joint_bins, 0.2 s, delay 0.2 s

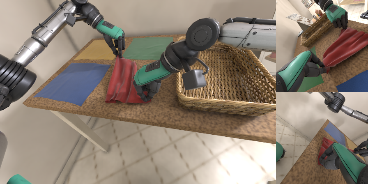R joints 116 23 -90 102 110 -53 -24, 450 123 815, -1 6 -100, -14 99 6, 0, tips 11 47 123, 16 53 126, 7 45 63, -10 43 56, -22 42 51. L joints 105 53 -66 64 113 -92 -67, 630 310 853, 0 0 -100, -15 99 0, 0, tips 16 -40 126, 18 -54 126, 7 -45 63, -10 -43 56, -22 -42 51. Torso joints 83. Base. Head 22 28. Camera 241 35 1098, 59 33 -73, 35 -93 -14

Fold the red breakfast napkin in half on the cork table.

128 128 128 128 128 128 128 0 128 128 128 128 128 128 128 128 128 128 128 128 128 128 128 128 128 128 128 128 128 128 0 128 128 128 128 128 128 128 128 128 128 128 128 128 128 128 128 128 128 128 128 128
